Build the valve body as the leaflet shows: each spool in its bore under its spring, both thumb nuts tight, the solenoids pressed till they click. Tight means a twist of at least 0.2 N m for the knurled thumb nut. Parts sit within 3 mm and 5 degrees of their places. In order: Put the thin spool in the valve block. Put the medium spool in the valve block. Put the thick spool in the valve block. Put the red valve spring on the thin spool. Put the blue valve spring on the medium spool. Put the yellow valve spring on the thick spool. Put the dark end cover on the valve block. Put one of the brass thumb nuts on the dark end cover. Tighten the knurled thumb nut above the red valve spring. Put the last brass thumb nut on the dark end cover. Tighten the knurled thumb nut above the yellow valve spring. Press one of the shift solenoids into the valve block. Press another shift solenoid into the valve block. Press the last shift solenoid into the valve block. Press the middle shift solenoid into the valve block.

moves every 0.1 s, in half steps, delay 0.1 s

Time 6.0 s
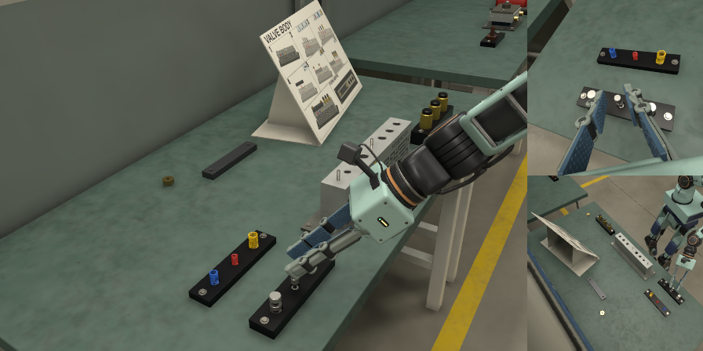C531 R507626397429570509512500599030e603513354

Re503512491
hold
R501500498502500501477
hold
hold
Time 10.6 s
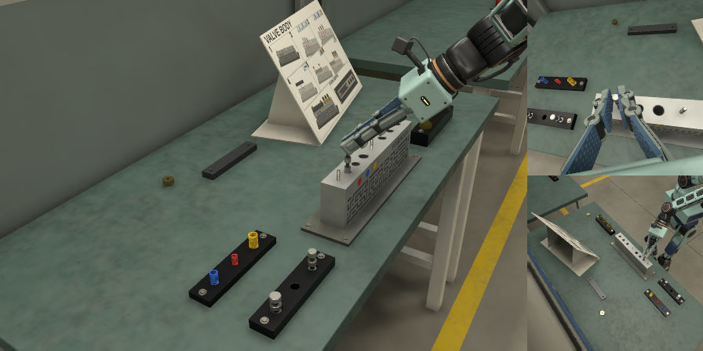C531 R535605450430569519527500596011e597498372

R502512501
R500512500
R501510498
R501510498
R500512500
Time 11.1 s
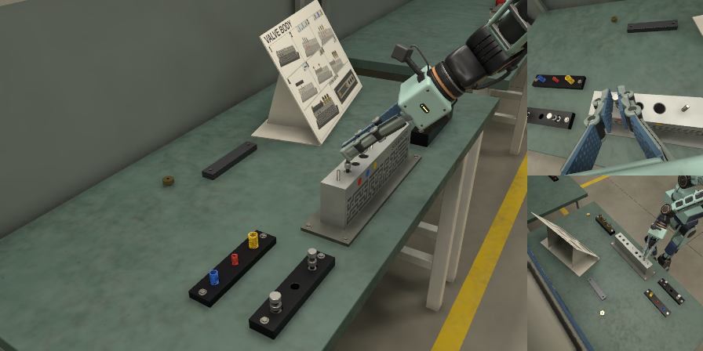C531 R535608450430569519527500596011e595501372

R500512500
R500510500
R501510498
R501512498e491516497
R501512498e492514497
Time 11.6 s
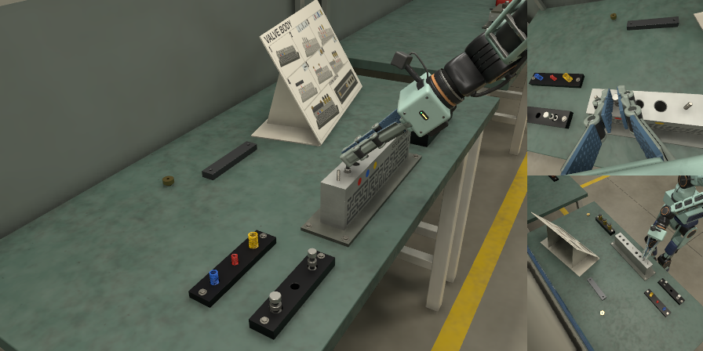C531 R535611450430569520527500596011e593504371

R501512498e494512500
R501510498e494512500
R501510498498498499510e491512501
R501508498498498499509e493508502
Re499500502
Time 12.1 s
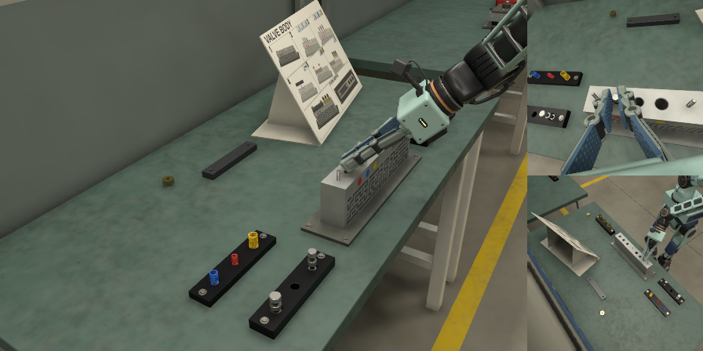C531 R535615450430569519527500596012e591508371

hold
hold
hold
R500478500500500500513
R498460495
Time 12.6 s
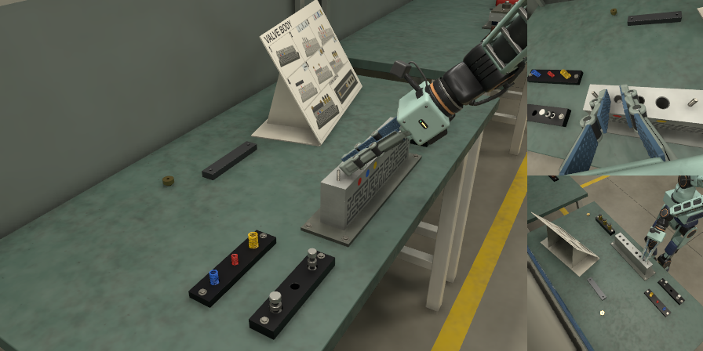C531 R535615450430569519526501596020e591508371

R488456468501498498500
R473468438499494496500
R461488417500492494500e550472471
R457510409500492494500e536498464
R457534405499492496500
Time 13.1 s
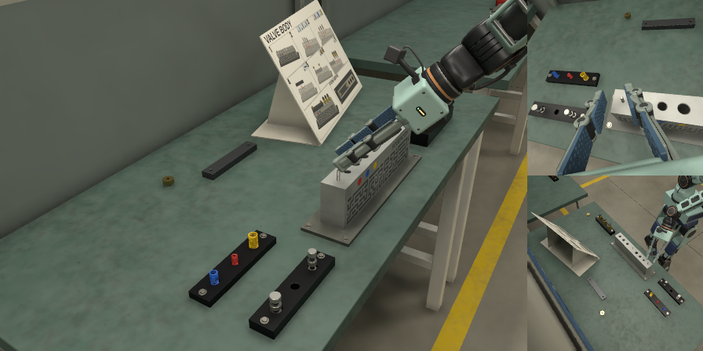C531 R530607439431571516523500597033e602497368

R461552412499492496500
R460558414499490496500
R462556419499490496500
R475550438
R485542459499496497500
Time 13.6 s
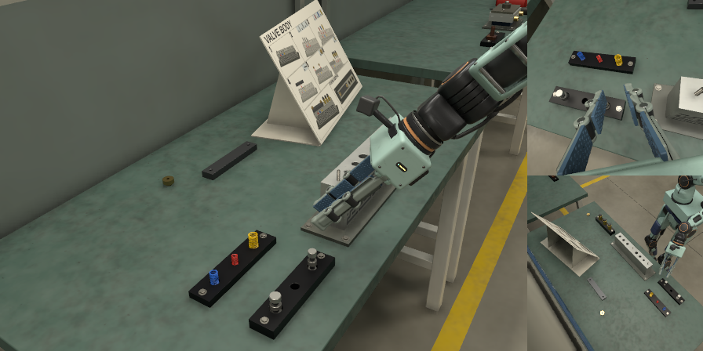C531 R518620415434574510515499599033e604505359

R492524480
hold
hold
hold
R496510501500498500500
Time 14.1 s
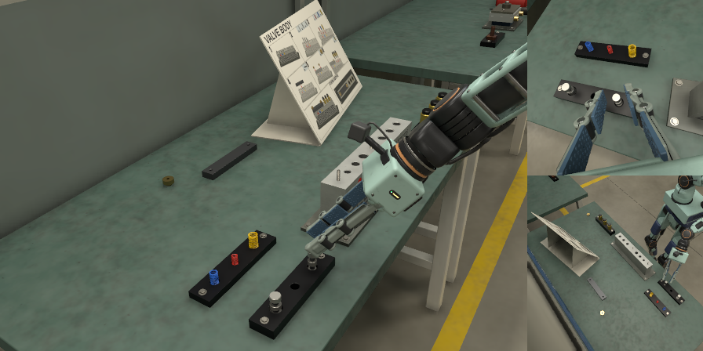C531 R516625409434575509513499599033e603510356

R494520500e491530489
R492522499e491532489
R494516498499498502500e491522495
R498510499
hold
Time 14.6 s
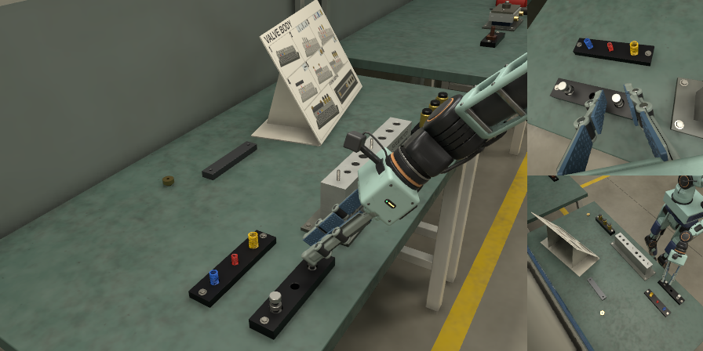C531 R514629409434575508512500599033e600515355

R500500500
R500498500500500500476
hold
R500500500
hold
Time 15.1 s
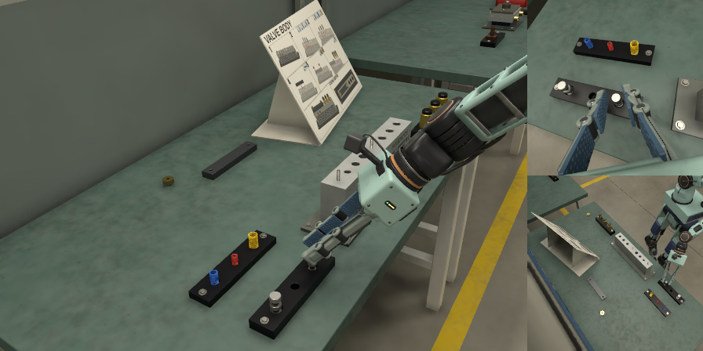C531 R514630409434575508512500599022e600515355

hold
hold
hold
hold
R500484500502500501492
R501466503
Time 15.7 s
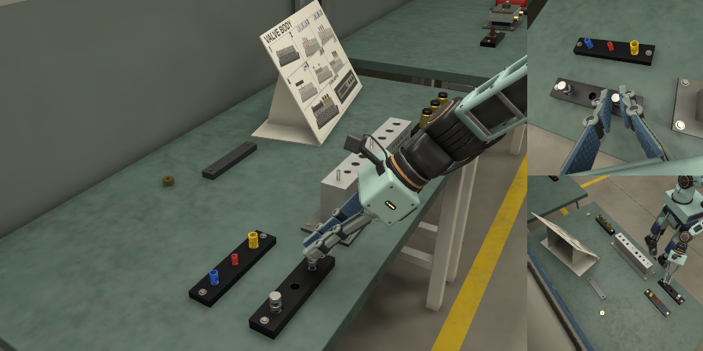C531 R514630409434575508512500599014e600515355

R506450515501502498500
R513442530498504499500
R523438550498506499500
R533442564500508500500
R536440574500510500500
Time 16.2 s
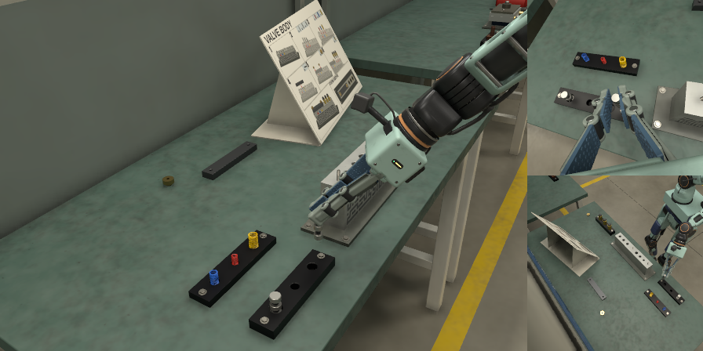C531 R518615417434575510515500599013e604502361

R536442574500510500500e519444543
R536442572500510500500e523444544
R538444574500510500500e525444549
R538460579501510498500e514460545
R541480584500512500500e498478537
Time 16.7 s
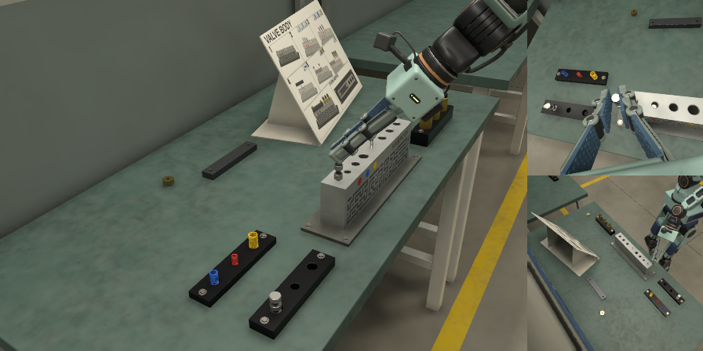C531 R529599437435575516524500597013e610485374

R541504582500512500500e472504524
R538522574502510501500e454526516
R528530559502508501500e450534510
R518526538e460530505
R510516520e478518503
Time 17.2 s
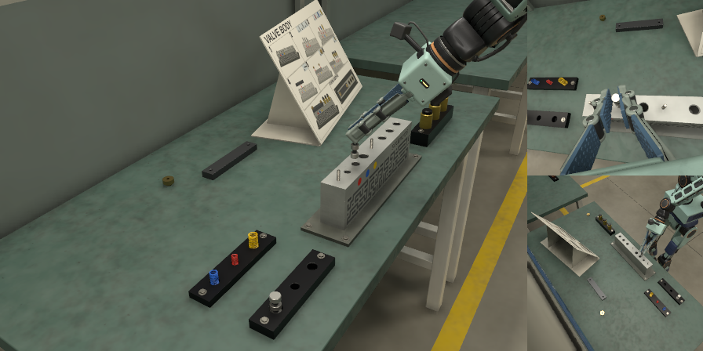C531 R538602455436574521532500595013e602487381

R502506505500502500500
hold
hold
hold
R500504500
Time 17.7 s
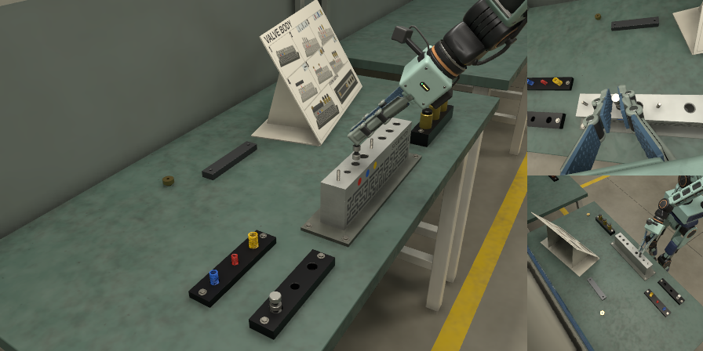C531 R539604458437574522533500594013e599490381

R500508500
R499512497
R499512497
R500510500
R500510500
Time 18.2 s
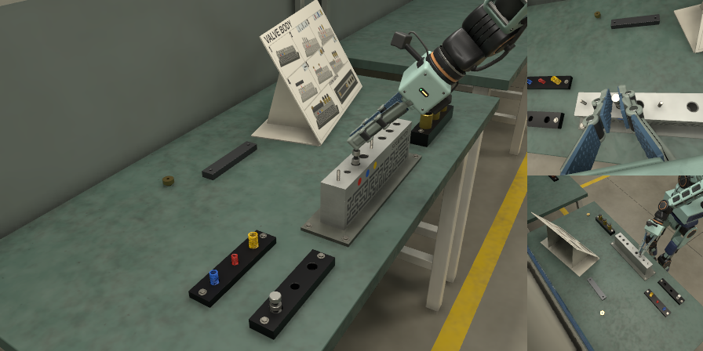C531 R539606457437574522533500594013e597492381

R500512500
R500510500
R500510500
R501512498
R501512498
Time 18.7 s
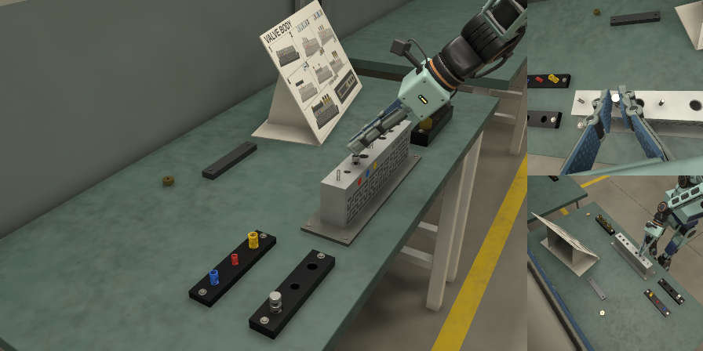C531 R539609457437574522533500594013e595495380

R500510500
R500510500
R500512500
R501512498
R501510498
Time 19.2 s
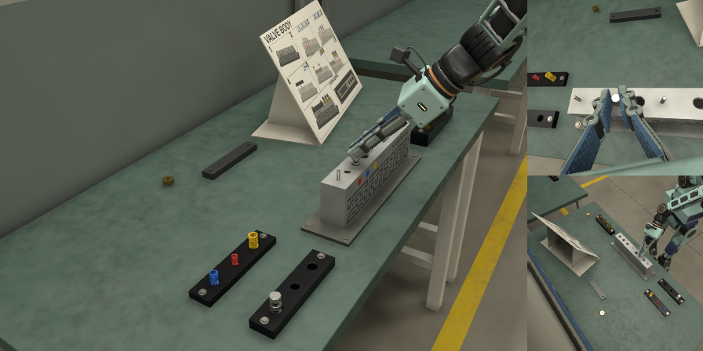C531 R539613457437574522533500594013e592498380

R501510498
R500510500500498500510
hold
hold
R500500500
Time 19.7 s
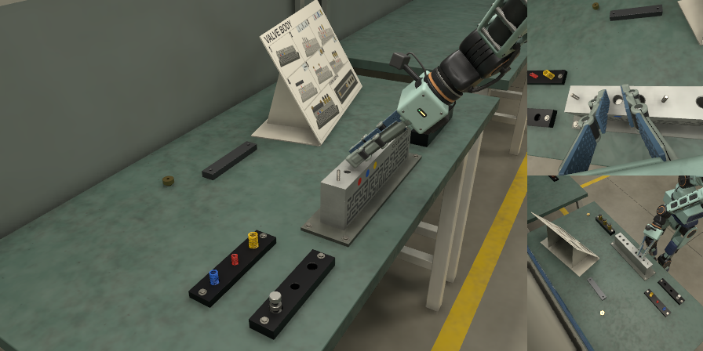C531 R539615457437574522532500595024e591501379

hold
hold
hold
R496482492500500500513
R491466482
R479460457499498497500e550454485
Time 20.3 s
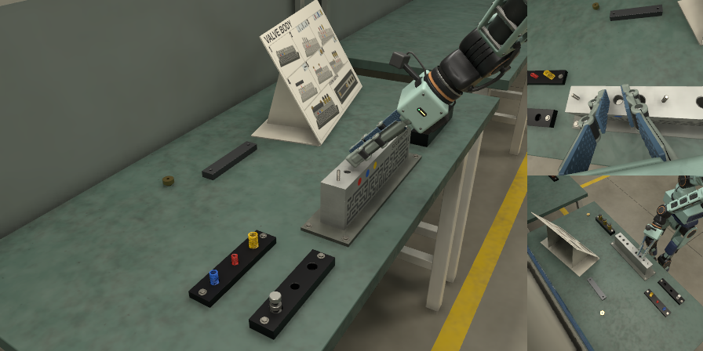C531 R539613457437574522532500595025e592499379

R464462433499494497500
R455476417499492497500
R451494411499492497500
R449508408501492498500
R451520409501492498500
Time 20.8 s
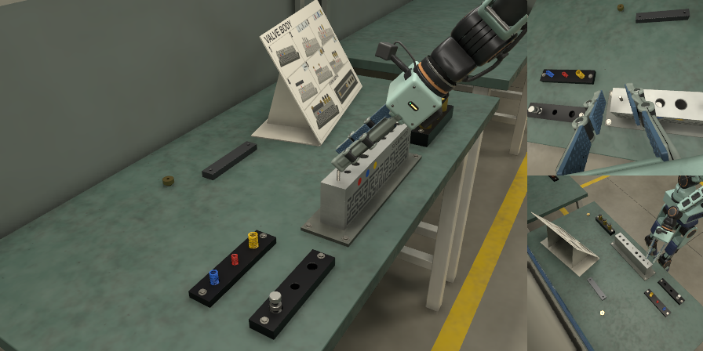C531 R530606441437576518528500596037e605489374

R452528411498492499500
R454532414498494499500e497532467
R452536411499492497500e497534467
R454536412501492498500e491532476
R454534414500492500500e489530482
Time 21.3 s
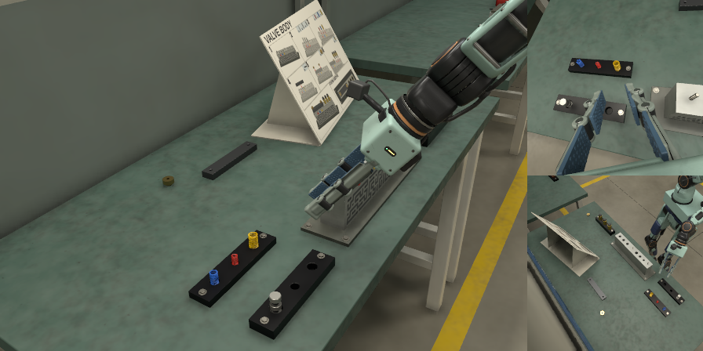C531 R517613417437577514522500598037e605495366

R455532417498492499500e486528485
R457534417499492497500
R457532422499492497500
R467532442
R481530464500496500500
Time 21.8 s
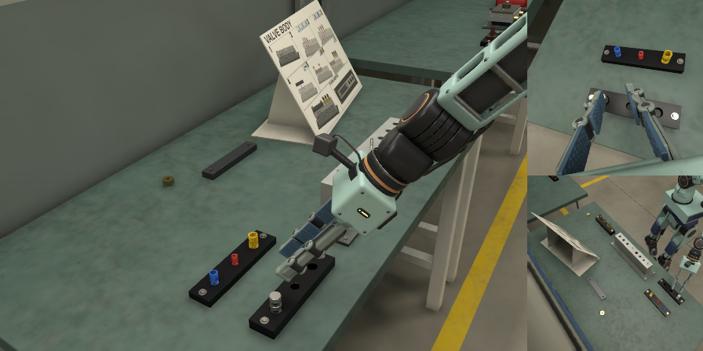C531 R502623391438578509514500599037e601503363

R492518480
hold
hold
R499500502
R497502501
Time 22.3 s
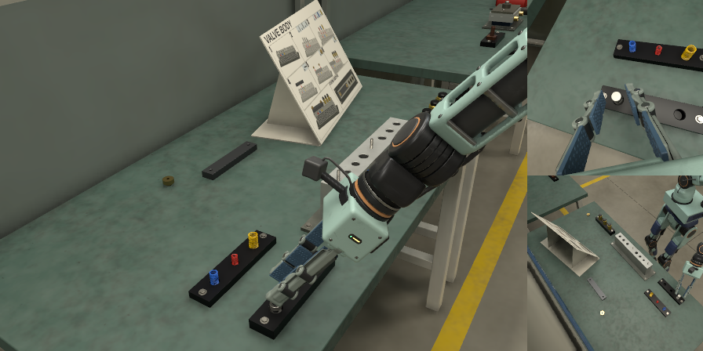C531 R500627386438578508512499599037e599507361

R496510501
R494518500
R491520501499500502500
R494516500
R496508499
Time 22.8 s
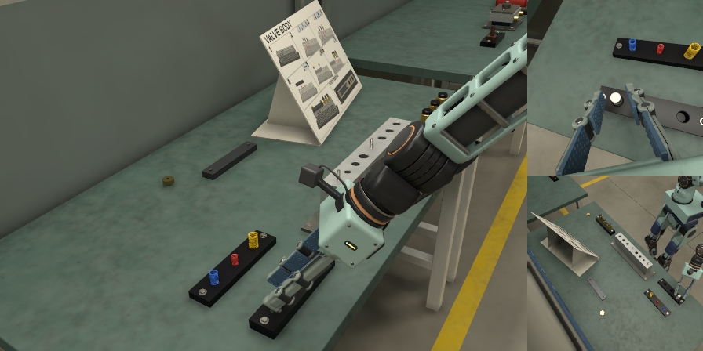C531 R498631387438578508513500599037e598511360

hold
hold
R501500503500500500475
hold
R500500500
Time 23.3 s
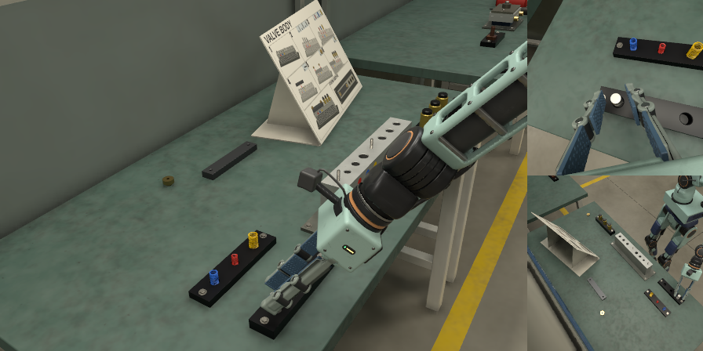C531 R498632387438578508512500599035e597512360

hold
hold
hold
hold
R500500500500500500490
hold
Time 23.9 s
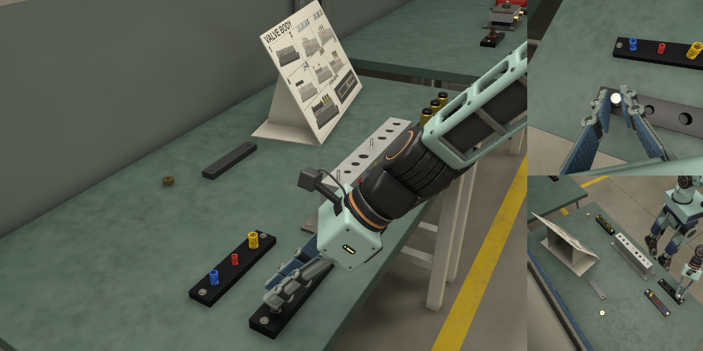C531 R498632387438578508512500599017e597512360

hold
hold
hold
R500480500
R501460503
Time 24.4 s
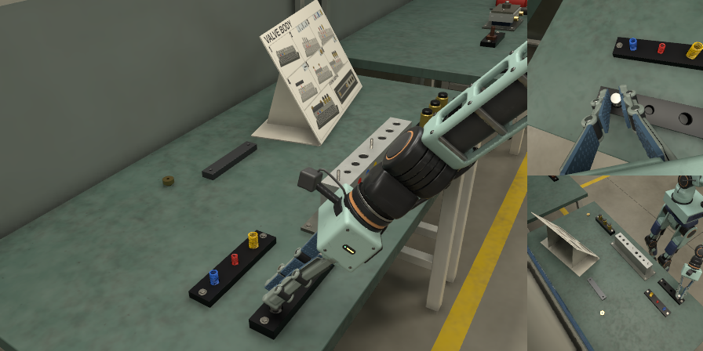C531 R498631387438578508512500599017e597512359

R512450521498502499500
R524448542498504499500
R535452563500506500500
R546456582503508499500
R550458587503510499500
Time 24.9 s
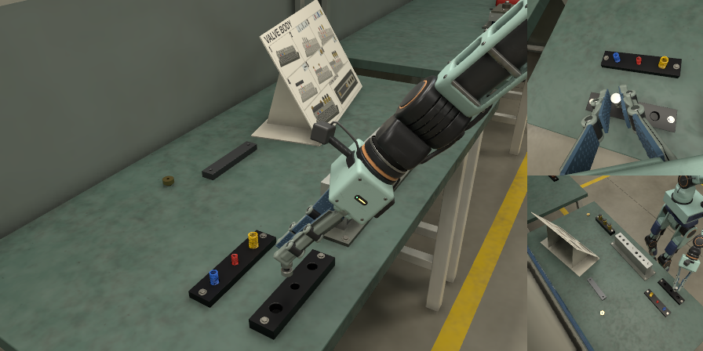C531 R504618397438578510516500599017e602499366

R551460590501510498500
R549460589500510500500
R549460589500508500500
R550460587501508498500
R550462587503510499500
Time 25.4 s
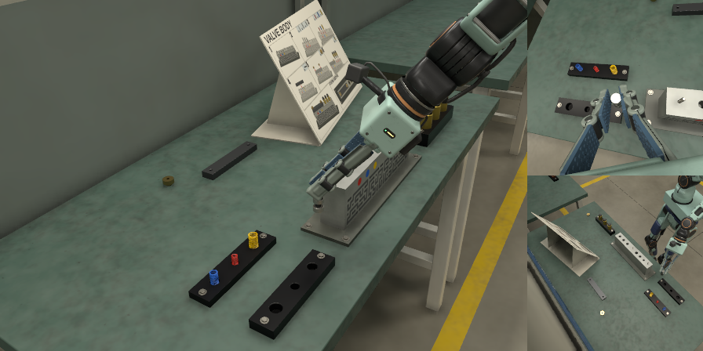C531 R519606421439578515524500597017e607487374

R551464590503510499500
R551468590501510498500
R552486594500510500500e498488529
R552506594502510501500
R549518589502510501500
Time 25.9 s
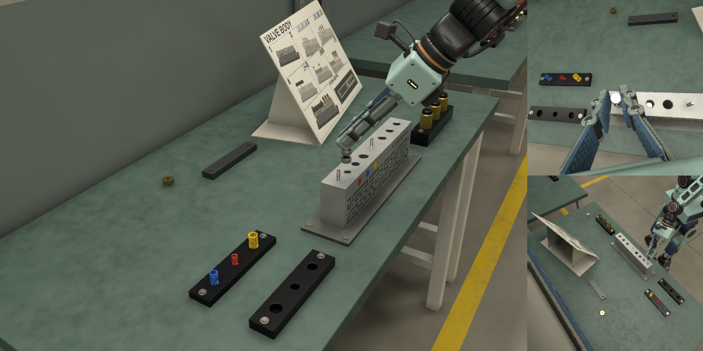C531 R532599444441578520531500595017e611478385

R549522585503510499500
R539524571503508499500
R527522545
R512514519502502501500
R504504506
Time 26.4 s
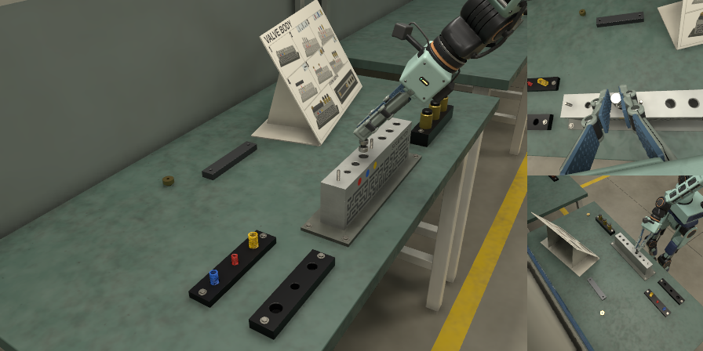C531 R544605464442578525538498592017e600484390

hold
R500500500
hold
R500506500
R498510499
R498510499
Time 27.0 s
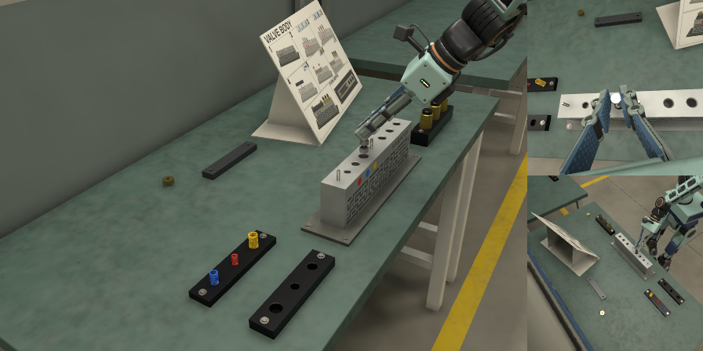C531 R544606464442577526539498592017e599486389

R501510498
R501510498
R500512500
R500512500
R498512499
